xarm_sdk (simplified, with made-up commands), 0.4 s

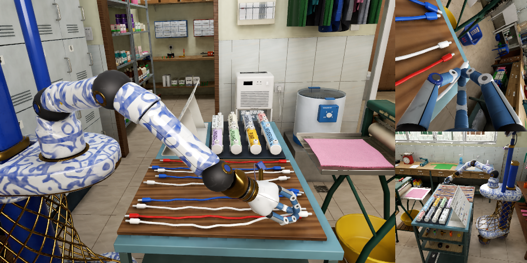R 789 -194 870, 79 23 -57, 48 -81 34, 0, tips 0 -8 148, 5 3 147, -8 6 148. Base. Camera 599 -801 1345, -9 92 -37, 100 8 -4
arm.set_servo_cartesian([788.5, -194.3, 869.9, 149.4, -48.4, 54.8])
arm.set_gripper_position(1)
arm.move_thumb(0.0, -8.0, 147.8)
arm.move_index(5.1, 3.1, 147.0)
arm.move_middle(-8.0, 6.4, 148.4)
base.move(0.0, 0.0, 0.0)

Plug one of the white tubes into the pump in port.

arm.set_servo_cartesian([721.6, -216.1, 948.0, 195.6, -43.7, 14.6])
arm.set_gripper_position(0)
arm.move_thumb(0.0, 0.0, 143.5)
arm.move_index(-2.7, -1.5, 142.1)
arm.move_middle(2.9, -1.7, 142.1)
base.move(0.0, -0.2, 0.0)
